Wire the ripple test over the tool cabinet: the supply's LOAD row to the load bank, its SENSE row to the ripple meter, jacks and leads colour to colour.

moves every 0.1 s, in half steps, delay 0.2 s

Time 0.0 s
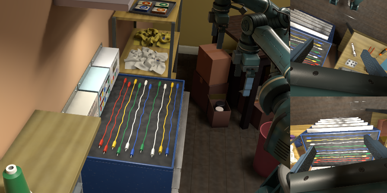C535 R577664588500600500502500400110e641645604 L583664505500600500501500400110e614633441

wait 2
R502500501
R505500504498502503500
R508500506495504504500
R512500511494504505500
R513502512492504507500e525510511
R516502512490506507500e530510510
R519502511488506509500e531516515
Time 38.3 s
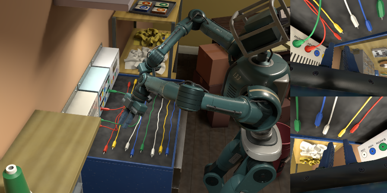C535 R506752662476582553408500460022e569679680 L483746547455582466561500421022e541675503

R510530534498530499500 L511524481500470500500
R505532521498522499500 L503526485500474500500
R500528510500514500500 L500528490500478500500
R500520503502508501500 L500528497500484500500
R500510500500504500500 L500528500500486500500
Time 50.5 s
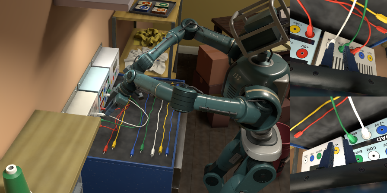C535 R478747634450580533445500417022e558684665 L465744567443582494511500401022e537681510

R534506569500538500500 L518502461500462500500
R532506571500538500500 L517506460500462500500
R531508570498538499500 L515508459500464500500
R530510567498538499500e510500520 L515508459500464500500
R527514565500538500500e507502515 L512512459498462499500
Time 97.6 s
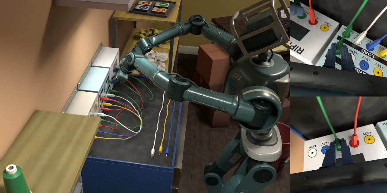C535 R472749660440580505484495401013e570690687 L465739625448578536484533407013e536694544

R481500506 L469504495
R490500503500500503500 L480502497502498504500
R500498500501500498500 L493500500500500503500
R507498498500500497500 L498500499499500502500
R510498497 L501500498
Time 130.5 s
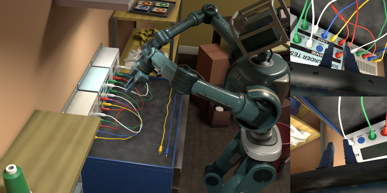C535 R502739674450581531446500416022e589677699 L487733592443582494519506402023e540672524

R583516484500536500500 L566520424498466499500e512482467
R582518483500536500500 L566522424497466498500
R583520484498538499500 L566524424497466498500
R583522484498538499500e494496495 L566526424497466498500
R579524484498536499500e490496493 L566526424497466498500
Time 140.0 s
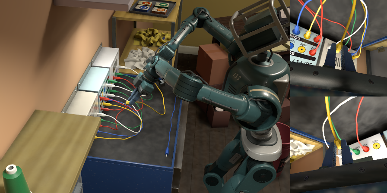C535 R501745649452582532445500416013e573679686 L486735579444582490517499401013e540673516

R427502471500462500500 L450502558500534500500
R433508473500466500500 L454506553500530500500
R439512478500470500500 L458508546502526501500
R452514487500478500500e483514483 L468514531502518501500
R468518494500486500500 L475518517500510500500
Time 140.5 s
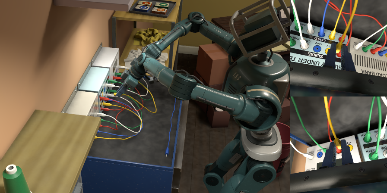C535 R481746641444582515475500403013e567684681 L472736594443582506488500401013e537678524

R480516497500492500500 L484516508500506500500
R488512499 L489512505
R494506501500498500500
hold
hold
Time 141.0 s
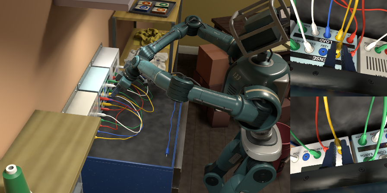C535 R476750641443582510483500402013e564687678 L468739597443582510483500401013e536682527

hold
R490502503499500504500 L496502499500502500500
R482504504 L490502497
R482502504499500504500 L486502499
R483500503 L486500502
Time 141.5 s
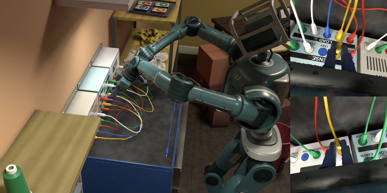C535 R474750641442581510483500401013e564688678 L467740596443582510482500402013e535683527

R485500504 L488498503502500501500
R486500502 L488498503
R483500503 L483500503
R479502505 L479502505
R477502508500500503500 L476502502500500503500
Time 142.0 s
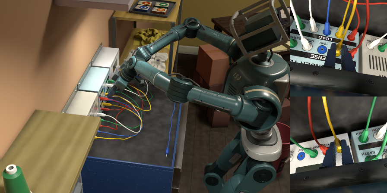C535 R470750642441580510483499401013e563689676 L463740597443582511482500402013e535684529

R474504508501500506500 L473504500501500506500
R466504512 L467504501501498506500
R461504513502502507500 L463504500501498506500
R466504512502502507500 L468504499
R469504512
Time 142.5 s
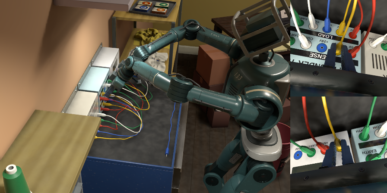C535 R468750642441580510483500401013e561691674 L461740597443581510483500402013e535687532

R480504507499500504500 L480502500500500503500
R491502506499500502500e502488501 L493502500502500501500
R496502502e503490502 L498500499500500500500
R499502502502502501500 L501500498
hold
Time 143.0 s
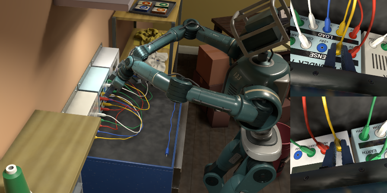C535 R468750642441580509483499401013e562689675 L461740597443582510482500402013e535686531

R499502502500500500500 L500500500
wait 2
R499502502
hold
R496502502 L497500500
R493502502500500500510 L494500501500500500510
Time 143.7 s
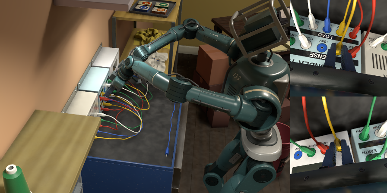C535 R468750642441580510483499401013e562689675 L461740597443582510482500402013e535686530

R493502502500500500509 L494500501500500500509
R493502502
hold
L503498500
R507494498500502500500 L508494499
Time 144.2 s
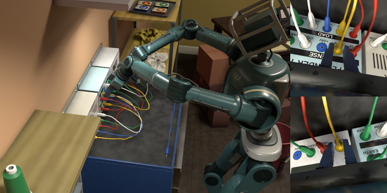C535 R467750643441580510483499401022e561690675 L460740598443582510482500402022e535686531

R517488497 L515486496500498500500
R530478500502506501500 L529478487500494500500
R542472501500510500500 L541476475500488500500
R556472511500514500500 L548480456500482500500
R569476521500520500500e534466532 L555486436500476500500
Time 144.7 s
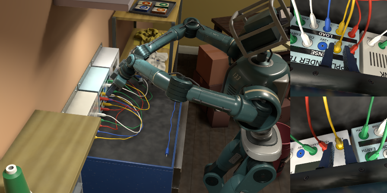C535 R471747642441580512480500402022e564686677 L465736596443582509485500401022e536681526

R579478531500526500500e536464532 L560492422500472500500
R584480534500530500500 L560496418498470499500
R586486536500532500500 L563502417500468497500
R588490535498534499500 L566506420501466498500e522474449
R590498529500536497500 L570512425500464500500
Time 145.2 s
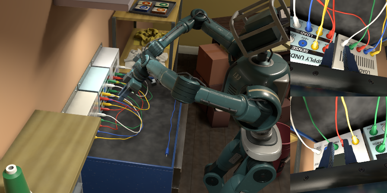C535 R492741649445580524459499409022e574679687 L480733577442582495509500400022e540673510

R592508523501538498500e523490517 L574518430498462499500
R592518520500538500500e519492511 L577524432498462499500
R590520519498538499500e518494513 L579526436498462499500
R594520517498540499500e513500512 L581528438500460497500
R594520517498540499500e510502507 L581528438500460497500
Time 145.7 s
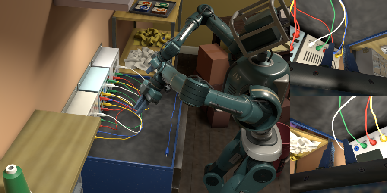C535 R516742656457581540431499428022e581676692 L501738558447582476542501409022e545669501

R591524517500540497500 L578532438498460499500
R587526517498540499500 L573536442500460500500
R578536515498538499500 L562546449500460500500
R568546513500538500500 L552556456498462499500
R548552508500536500500e480520493 L538562468500466497500
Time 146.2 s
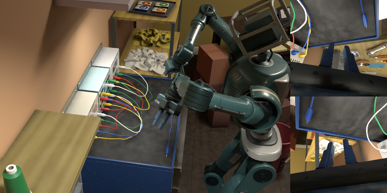C535 R541748660475582552410499457022e584679696 L521746542459582459572501430022e546671495

R531550505498530499500 L525558479501470498500
R518538503498522499500 L514544488500476500500
R509528502498514499500 L506530495500484500500
R502514501500506500500 L501514498
R498504499500502500500 L500504500
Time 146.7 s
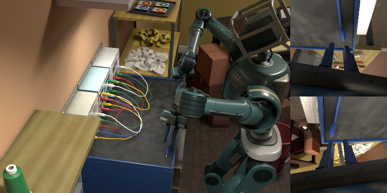C535 R551760662491582557401500484022e579684694 L529760535473582450588500453022e542678498

L500500500500500500500
R500500500
L500502500
R506510499 L500510500
R511520495 L500520500
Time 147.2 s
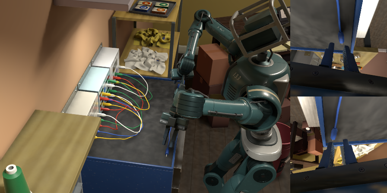C535 R551761662492582557401500485022e579685694 L529761535474582449589500454022e542679498

R510524497500498500500 L500524500
R503520500 L500524500
R500518500 L499520502
R498516499 L499516502
R498514499 L497510500
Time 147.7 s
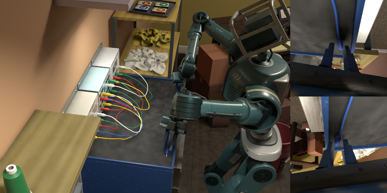C535 R553766662491582557401500485022e577688694 L529767535474582449589500454022e540682499

R500516500 L497506500497500500500
hold
hold
hold
R498516499496500502478 L500500500501500498478
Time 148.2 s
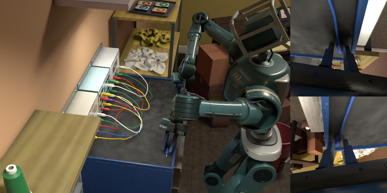C535 R553766662492581558401501485022e577688693 L529769535473581448589500454022e539683500

hold
hold
hold
R494518501
R494518501494500501500
R493516500 L496500502
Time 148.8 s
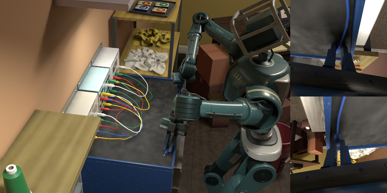C535 R553766662492581559401501485008e577688693 L530768535474582449589500454013e539683500

R492516497 L496498505
R494510495 L498494506500502500500
R492504494496494502500 L499486504500504500500e505484504
R494496498498490499500e504488501 L496472509500508500500
R494488498497490500500 L495468511500510500500
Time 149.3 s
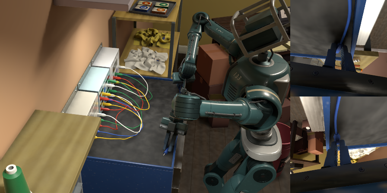C535 R553765661491581558401500485000e577688693 L530768536473582449588500453013e540682500

R497490498
L499496502
hold
hold
hold
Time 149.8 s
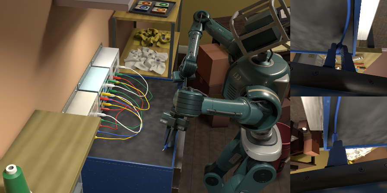C535 R552764660488582556402500480000e578686693 L529763537471582451586500449013e541679500

R500490500500500500522 L500500500
R500480500500502500500
R503470502500504500500
R505468504500504500500
R506484505500504500500
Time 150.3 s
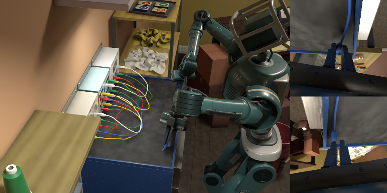C535 R552761661489582556402500481016e579684694 L529763537471582451586500449013e541679500

R506506505501506498500
R505518504
R502518501500504500500
R500512500
hold
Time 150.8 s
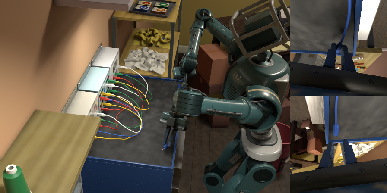C535 R554760662491582557401500484022e580684695 L529763537471582451586500449013e541679500

hold
hold
R501510498
R501522498
R501526498
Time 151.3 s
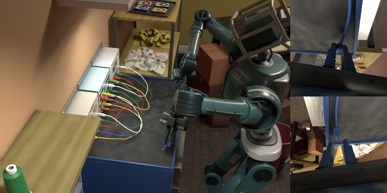C535 R554762661491582557401500485022e579685694 L529763537471582451586500449013e541679500

R500524500500498500500
R500522500
R500516500e495502496
R500516500
R500518500497500500478
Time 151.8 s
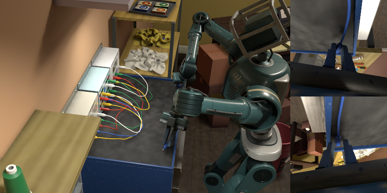C535 R554766661491581558401500485022e577687693 L529763537471582451586500449013e541679500

hold
R496518499
hold
L496500502
R491516498 L498492503500502500500
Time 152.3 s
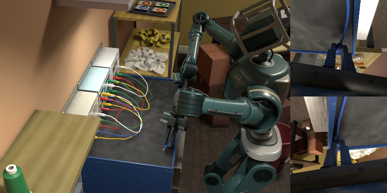C535 R555766661492581558401501485008e577687693 L529763537471582451586500449013e541679500

R491514498 L496482505500506500500
R492510497494496501500 L493468512500512500500
R494502501496494499500 L486456522498516499500
R492494501497492500500 L484460525498514499500
L491480513500508500500
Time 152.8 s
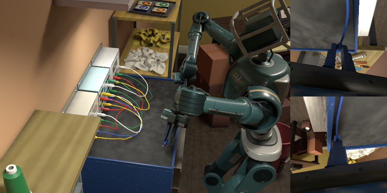C535 R554765661491582557401501483000e577687693 L528756540467582453582500442013e543675499

R498496499499498502500
hold
R500500500
R500500500500500500522 L500500500
R500492500
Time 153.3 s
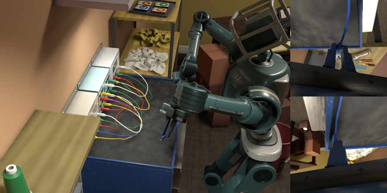C535 R553765661489582556402500480000e578686694 L527753541465582454579500439013e543674500

R500480500
R502470501500502500500
R505466504500504500500
R505478506500506500500
R507498508500506500500
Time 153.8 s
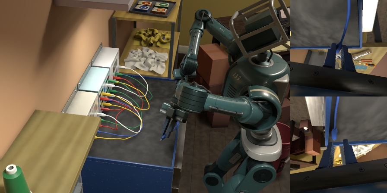C535 R554759661489582556402500482022e581684695 L527753541465582454579500439013e543674500

R505514506
R503520502500502500500
R500514500
hold
hold
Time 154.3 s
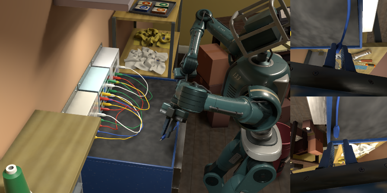C535 R555761662491582557401500485022e581685696 L527753541465582454579500439013e543674500

R501512498
R502522497
R501526498
R498524499
R500522500
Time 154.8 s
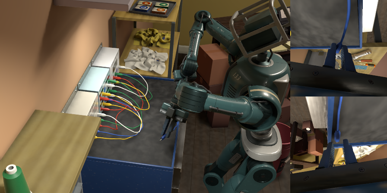C535 R555764662491582557401500485022e579687695 L527753541465582454579500439013e543674500

R500516500e494502495
R500518500498500499500
R500520500
R500520500496500499478
hold
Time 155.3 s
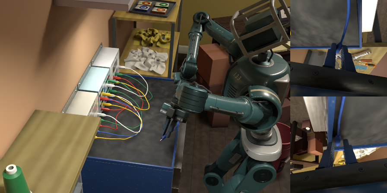C535 R555766662492581558401501485022e577687694 L527753541465582454579500439013e543674500

hold
hold
hold
hold
L495500504
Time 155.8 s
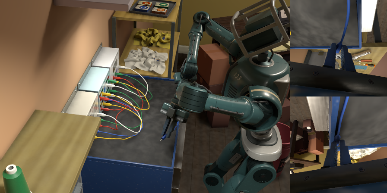C535 R556766662492581558401501485007e577687694 L527753541465582454579500439013e543674500

R493518500 L487496511500506500500
R493516500 L479490522500510500500
R493508500494496501500 L468480536500516500500
R492498497496494502500 L457474548500524500500
R490488497496488499500 L451470553500528500500
R484472498498482499500 L455470551500526500500
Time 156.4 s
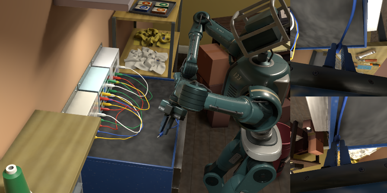C535 R555765662491581557401500484000e578687694 L522750547460582458573500432013e543672503

R488474499 L476482529500516500500
R497490498500496500500 L493494510
hold
hold
hold
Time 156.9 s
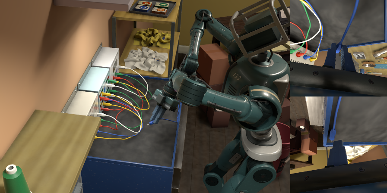C535 R553761661486582556403501475000e580684695 L514745555455582464562500422013e543671505

R500498497500502500522 L487494501500502500500
R498496496500504500500 L472488501500504500500
R496494495500506500500 L452482502500506500500
R496492492500508500500 L436476503500508500500
R494492491499510502500 L429474502500508500500
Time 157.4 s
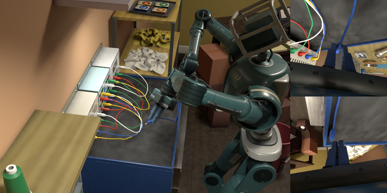C535 R552760661487582556403501477012e579684694 L510743555454582465560500420013e543671505

R494492488499510502500 L428474504500510500500
R495494486500510500500 L430476504500510500500
R493496485500512500500 L433478503502510501500
R493500482500514500500 L436482505502510501500
R493502480500514500500 L441486506500510500500
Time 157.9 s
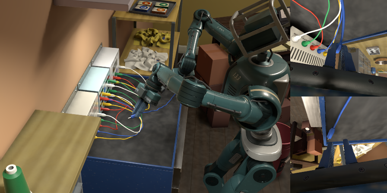C535 R551758658492582557401500486022e576683691 L491736556452582469554500416013e542672505

R491502478500514500500 L444488506500508500500
R491502478500516500500 L446488505502508501500
R491502478500516500500 L452490502502508501500
R493502480500514500500 L459494502499508502500
R495500484500510500500 L470496500499506502500
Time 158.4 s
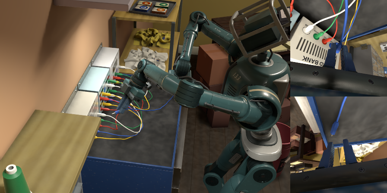C535 R549758652501582557400500501022e570685685 L475733557449582474547500412013e540675508

R495500489499506502500 L482498501e500498507
hold
R501502498500502500500 L497500500
hold
R500500500 L500500500
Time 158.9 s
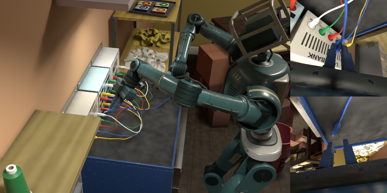C535 R547759649504582557400500508022e568685682 L469732557448582475543500410013e540675510

hold
hold
R496512492500508500500e490490483
R492524487500516500500e483442443
R493534492500514500500e483418418
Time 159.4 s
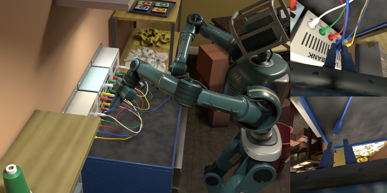C535 R547760648506582557401500510022e567684681 L469732557448582475544500410013e540675510

R497534500e490432423
R500528503e492464447
R499518502e495484469
R500512500e497494483
Re499496492
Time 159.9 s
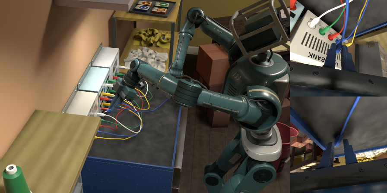C535 R546767647510582557401500517022e564670664 L469732557448582475544500410013e540675510

hold
hold
R500502500500500500478
hold
hold
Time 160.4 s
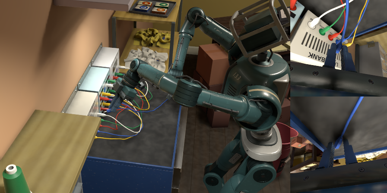C535 R546768647509582556401500517020e564670663 L469732557448582475544500410013e540675510

hold
hold
R500500500 L501500506500504500500
R500496500 L502500514500506500500
R501492498500496500500 L504500525500508500500
